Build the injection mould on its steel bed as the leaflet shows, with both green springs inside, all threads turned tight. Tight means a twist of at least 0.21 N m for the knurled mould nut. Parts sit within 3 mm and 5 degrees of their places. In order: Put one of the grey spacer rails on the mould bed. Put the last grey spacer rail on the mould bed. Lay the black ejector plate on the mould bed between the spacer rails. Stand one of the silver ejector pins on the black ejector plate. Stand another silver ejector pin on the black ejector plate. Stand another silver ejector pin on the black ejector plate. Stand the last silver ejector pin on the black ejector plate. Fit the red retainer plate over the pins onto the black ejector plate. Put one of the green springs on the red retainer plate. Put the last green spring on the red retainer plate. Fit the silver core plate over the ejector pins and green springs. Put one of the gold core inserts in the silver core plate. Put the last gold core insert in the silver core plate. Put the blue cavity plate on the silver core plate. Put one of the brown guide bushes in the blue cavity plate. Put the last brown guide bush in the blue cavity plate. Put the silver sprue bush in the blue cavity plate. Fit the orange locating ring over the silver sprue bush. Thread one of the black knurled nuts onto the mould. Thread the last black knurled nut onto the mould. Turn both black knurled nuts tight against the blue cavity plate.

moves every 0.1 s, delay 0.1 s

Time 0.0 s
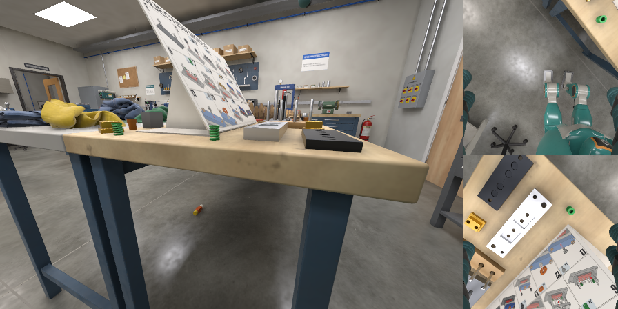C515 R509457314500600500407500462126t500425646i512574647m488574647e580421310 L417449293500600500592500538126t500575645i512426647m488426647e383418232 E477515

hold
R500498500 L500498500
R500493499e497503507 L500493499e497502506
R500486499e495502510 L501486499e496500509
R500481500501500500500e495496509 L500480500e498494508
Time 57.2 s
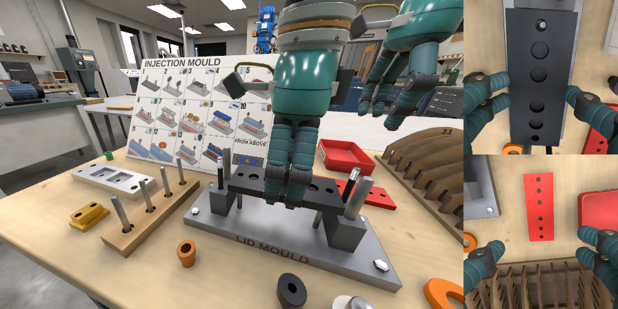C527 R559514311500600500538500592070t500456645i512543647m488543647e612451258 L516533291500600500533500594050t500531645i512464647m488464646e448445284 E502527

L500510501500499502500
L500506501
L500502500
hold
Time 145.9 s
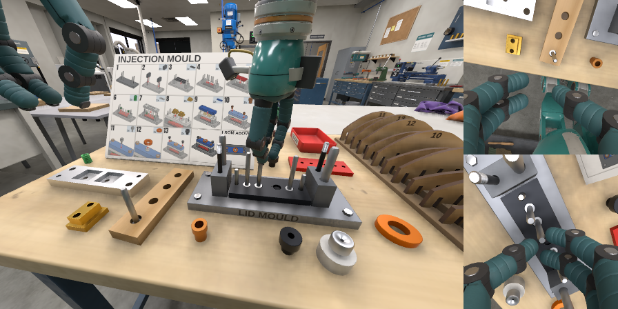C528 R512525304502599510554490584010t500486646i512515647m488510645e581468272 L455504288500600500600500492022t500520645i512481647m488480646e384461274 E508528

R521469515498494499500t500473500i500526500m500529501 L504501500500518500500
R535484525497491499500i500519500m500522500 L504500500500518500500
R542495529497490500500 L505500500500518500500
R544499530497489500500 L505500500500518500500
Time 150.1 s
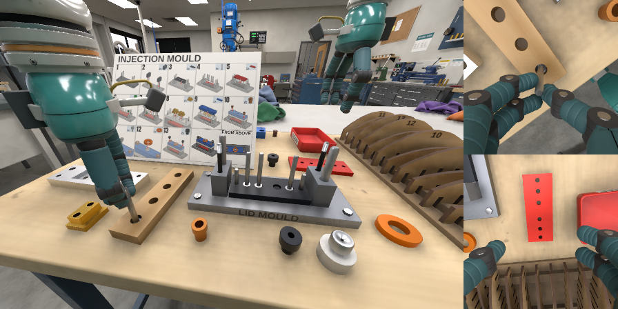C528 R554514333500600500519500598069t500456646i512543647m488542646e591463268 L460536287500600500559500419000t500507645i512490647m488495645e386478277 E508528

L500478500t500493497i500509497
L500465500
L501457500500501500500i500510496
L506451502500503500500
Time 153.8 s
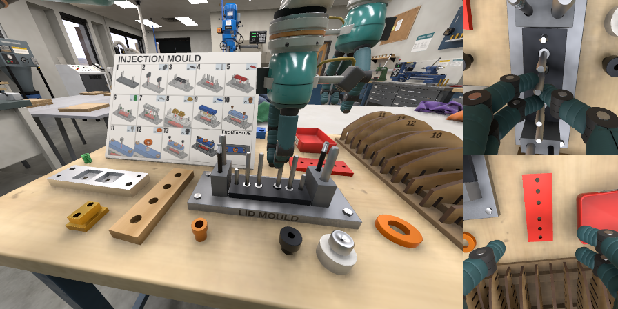C528 R554514333500600500519500598069t500456646i512543647m488542646e591463268 L518531303505600505482506402000t500507646i512490647m488496645e441475294 E508528

hold
R500512500 L500501500t500497499i500505498m500501500
R500525500 L500502500t500499500i500501500m500500501
R500537500 Lt500502500i500498500m500498500
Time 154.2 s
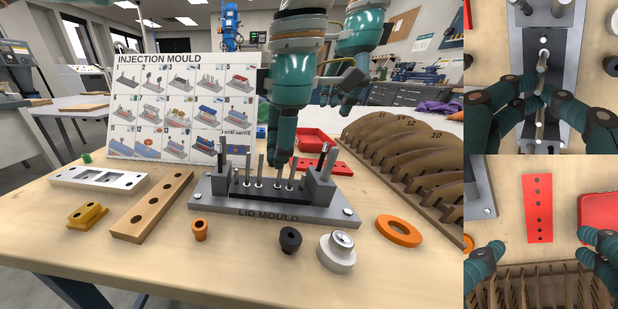C528 R554519333500600500519500598069t500456646i512543647m488542646e591466268 L518532303505600505482506402000t500507646i512489647m488496646e441475294 E508528

R500541501 L500498500t500503500i500497500m500497500
R500537500 L500487500t500504499i500496499m500495499
R500527500 L500474501t500509499i500493499m500491500
R500513500 L496461501500499500500t500512500i500492500m500488501
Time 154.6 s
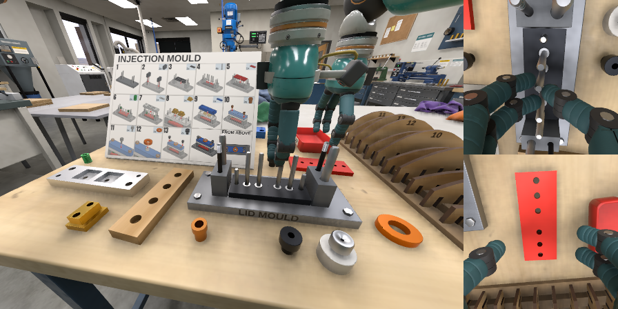C528 R554534333500600500519500598069t500456646i512543647m488542646e591473268 L518526303505600506482507402006t500512645i512485647m488492645e441472294 E508528

L489457502i500494500m500489501
L473469507499498500500i500497500
R500500500 L457488513499497500500t500502500m500496501
L448498516499497500500
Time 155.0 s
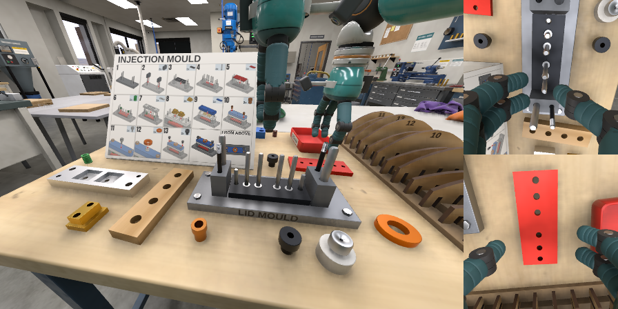C528 R554535333500600500519500598069t500456646i512543647m488542646e591474268 L507514307505600505485506401024t500521646i512480647m488481646e430466294 E508528

L447499515499497501500
L448499515499497501500
L448500515499496501500
L448501515498496501500
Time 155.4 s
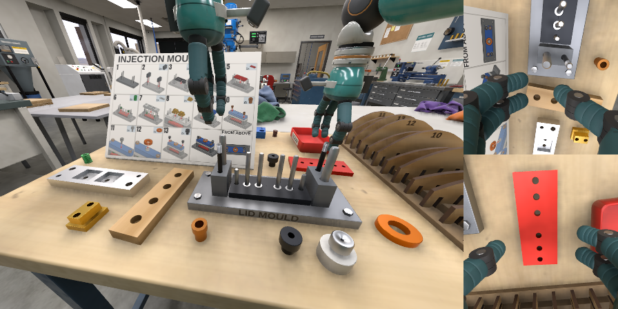C528 R554535333500600500519500598069t500456646i512543647m488542646e591474268 L484514313504600505490505401024t500521646i512480647m488480647e411465290 E508528

L448500515498497501500
L448500515499497501500
L448500515499496501500
L448500515499496501500
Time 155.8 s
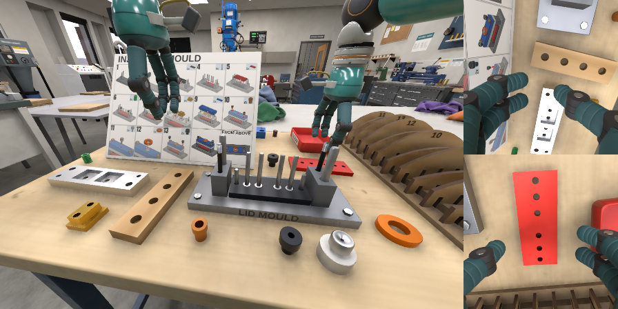C528 R554535333500600500519500598069t500456646i512543647m488542646e591474268 L462514320503600503495503400024t500521646i512480647m488480647e395465283 E508528

L448500515500497501500
L448500515500497501500
L447500515499496501500
L448500515499497501500
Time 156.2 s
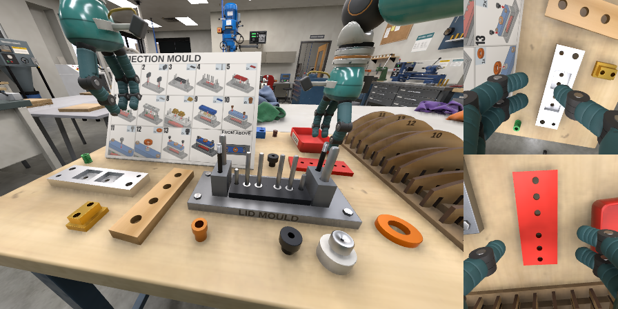C528 R554535333500600500519500598069t500456646i512543647m488542646e591474268 L439514327502600502501502400024t500521646i512480647m488480647e384464275 E508528

L449500515499497501500
L449500515499496501500
L448500515499496501500
L448500515500497501500
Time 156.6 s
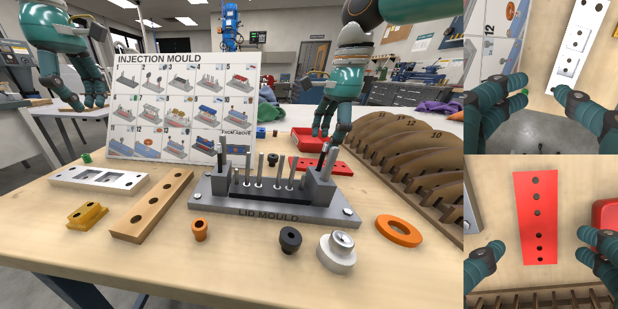C528 R554535333500600500519500598069t500456646i512543647m488542646e591474268 L417514333501600500506500400024t500521646i512480647m488480647e378463269 E508528

L453500513500497501500
L462500510
L474500507500498501500
L486500504
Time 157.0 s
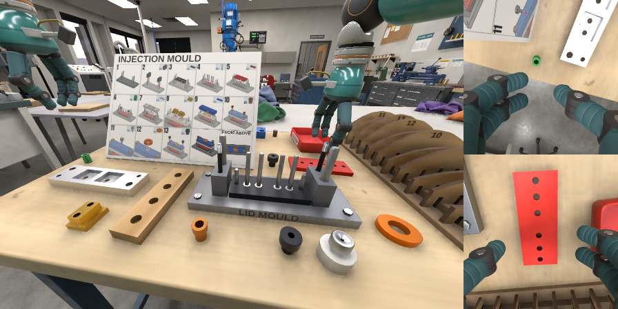C528 R554535333500600500519500598069t500456646i512543647m488542646e591474268 L400514338500600500509500400024t500521646i512480647m488480647e376462267 E508528

L495500502
hold
hold
R500512499
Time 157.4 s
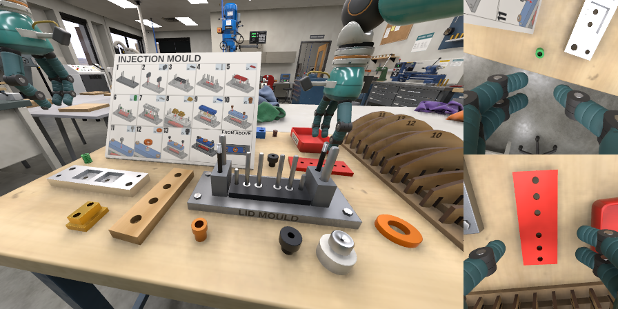C528 R554535333500600500519500598069t500456646i512543647m488542646e591474268 L399514339500600500510500400024t500521646i512480647m488480647e376462268 E508528

R500525497
R500532497
R500530499
R500525500
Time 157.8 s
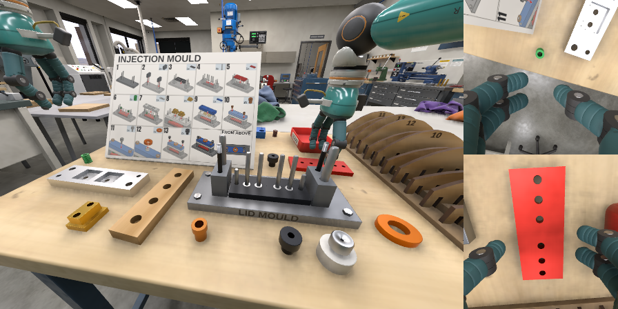C528 R554547332500600500519500598069t500456646i512543647m488542646e591480267 L399514339500600500510500400024t500521646i512480647m488480647e376462268 E508528

R500518500
R500510500
hold
hold
